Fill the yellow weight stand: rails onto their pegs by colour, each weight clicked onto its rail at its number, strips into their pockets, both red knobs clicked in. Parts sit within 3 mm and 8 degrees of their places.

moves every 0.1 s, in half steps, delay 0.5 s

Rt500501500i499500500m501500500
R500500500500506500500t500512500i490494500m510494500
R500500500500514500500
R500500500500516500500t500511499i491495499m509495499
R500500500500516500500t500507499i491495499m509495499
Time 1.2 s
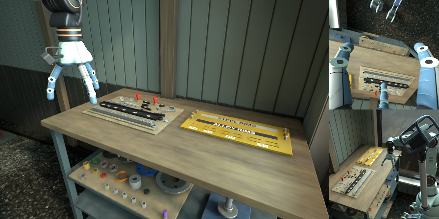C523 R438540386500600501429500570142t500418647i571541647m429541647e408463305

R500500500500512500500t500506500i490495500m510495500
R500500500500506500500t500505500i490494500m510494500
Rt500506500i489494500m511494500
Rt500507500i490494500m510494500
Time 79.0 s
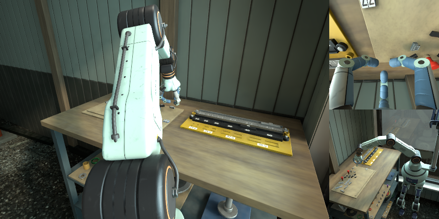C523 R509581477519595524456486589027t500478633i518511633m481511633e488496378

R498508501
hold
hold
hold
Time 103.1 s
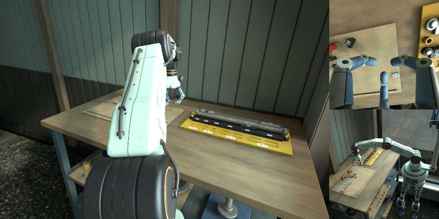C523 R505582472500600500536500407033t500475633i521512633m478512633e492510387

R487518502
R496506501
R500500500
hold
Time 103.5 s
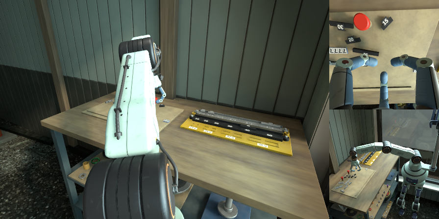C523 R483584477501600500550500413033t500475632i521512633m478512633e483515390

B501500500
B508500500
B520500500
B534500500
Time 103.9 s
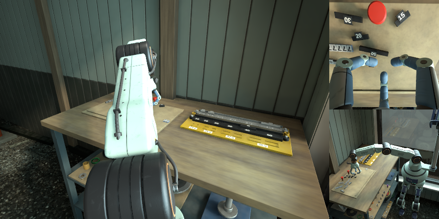C523 R478588477500600500552500415033t500475632i521512633m478512633e481518391

B546500500
B554500500
B559500500
B560500500
B557500500
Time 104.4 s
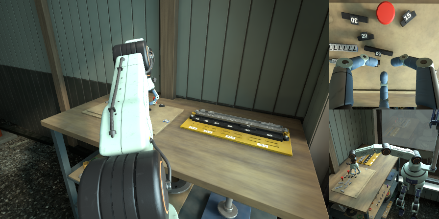C523 R474587480499600501552501415033t500475632i522512633m478512633e477517392

B550500500
B540500500
B528500500
B514500500
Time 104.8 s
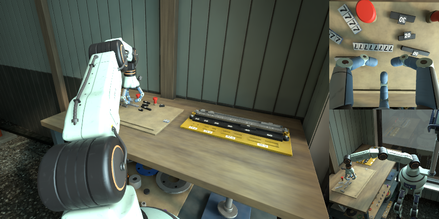C523 R452588491500600501552501415033t500475632i522512633m478512633e457517403

hold
hold
hold
hold
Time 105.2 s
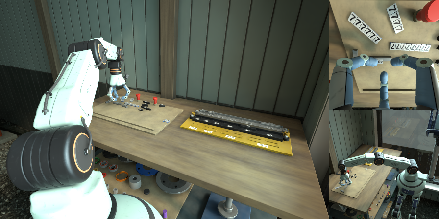C523 R433588501500600500552500415033t500475632i522512633m478512633e437517414

hold
hold
hold
hold
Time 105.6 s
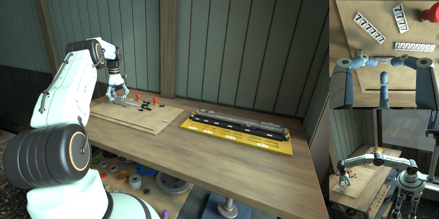C523 R432588502500600500552501415033t500475632i522512633m478512633e434517415

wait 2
R502512503
R505526504
R504532502
R501532502
R500526500
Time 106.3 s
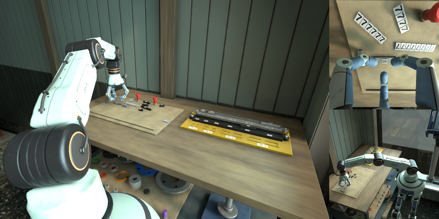C523 R432588502500600500552501415033t500475632i522512633m478512633e434517415

R500518500
R500508500
hold
hold
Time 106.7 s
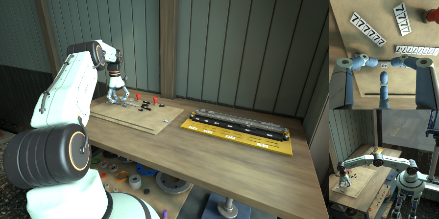C523 R433592503500600500552500415033t500475632i522512633m478512633e435519416

Rt500506500i496498500m504498500
hold
Ri496498500m504498500
Rt500503500i496498500m504498500
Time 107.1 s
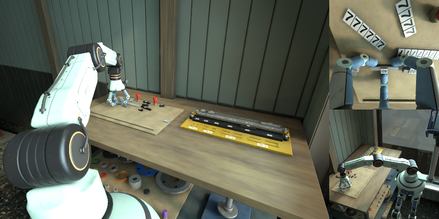C523 R433596503500600500552500415033t500475632i522512632m479512632e435520417

Rt500498500i496498500m500501500
Ri496498500
Ri495498500
Ri498499500
Rt500502499i498499498m503498498
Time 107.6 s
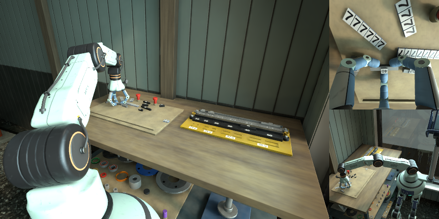C523 R433596503500600500552500415025t500481632i518510632m481511633e435520417

Rt500503499i497498498m505497498
R500492500
R500472500
R508448497500496500500
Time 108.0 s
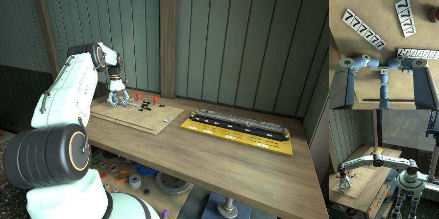C523 R433596503500600500552500415025t500479632i515509633m480511633e435520417

R521430492500486500500
R546436481500468500500
R572458469500448500500
R590480461500438500500
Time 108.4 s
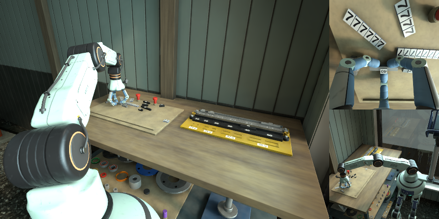C523 R433595503500600500552500415022t500481632i515507632m482510632e435520417

R595492460502434499500
R593498461500434497500
R593500461499434498500
R593500461499434498500
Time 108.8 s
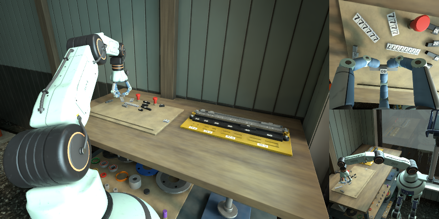C523 R440582500500600501567501425022t500481632i515507632m482510632e437514414

R595500460499432498500
R595498460502432499500
R593498461502432499500
R593500461499432498500
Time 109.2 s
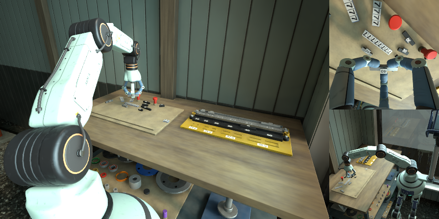C523 R461580491500600501594500466022t500481632i515507632m482510632e444502407

R595500460499434498500
R595500460500434497500
R593500461500432497500
R593500461499432498500
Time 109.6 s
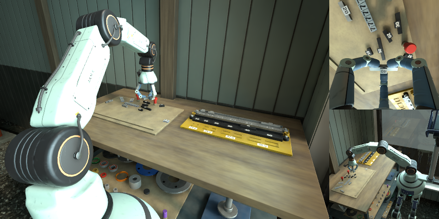C523 R479580484500600502599500510022t500481632i515507632m482510632e453497403

R593500461499434498500
R593500461500434497500
R593500461500434497500
R593500461500434497500
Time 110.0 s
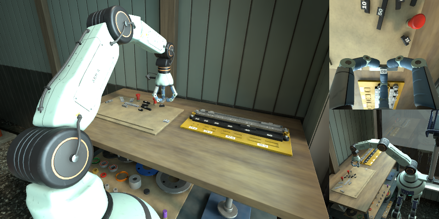C523 R500580475500600502582498558022t500481632i515507632m482510632e462495399

R593500461500434497500
R593500461499432496500
R593500461499432496500
R587504463500438497500
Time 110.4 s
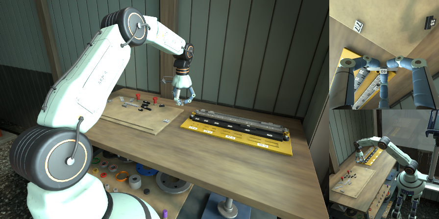C523 R524580466501600503537497593022t500481632i515507632m482510632e473496397

R581510465500442497500
R561520475500456497500
R538528484499472498500
R517524493499486498500
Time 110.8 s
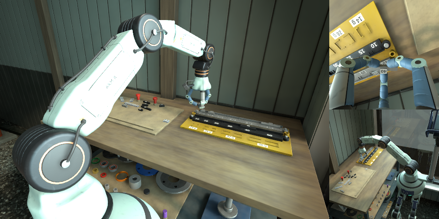C523 R545580457501600503487497599022t500481632i515507632m482510632e484500394

R506512498
hold
hold
B498500500
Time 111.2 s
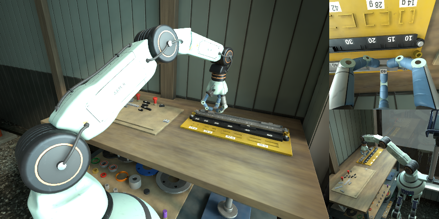C523 R561583451501600503451498587022t500481632i515507632m482510632e495507391

B491500500
B477500500
B462500500
B451500500
B446500500
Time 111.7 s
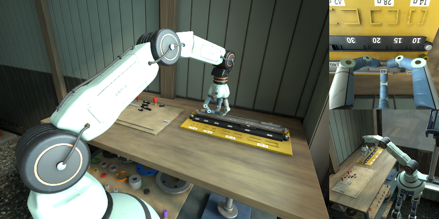C523 R562586450502600503447498585022t500481632i515507632m482510632e497509392

B448500500
B456500500
B466500500
B482500500
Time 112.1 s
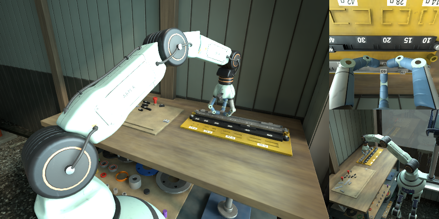C523 R567585448502600503447499585022t500481632i515507632m482510632e505509387

hold
hold
hold
hold
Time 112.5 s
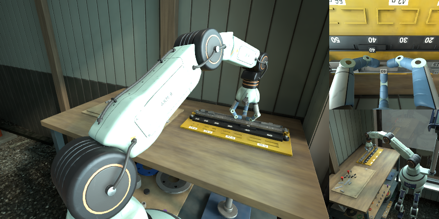C523 R588586436502600503448498585022t500481632i515507632m482510632e525509377

hold
hold
hold
R505492506
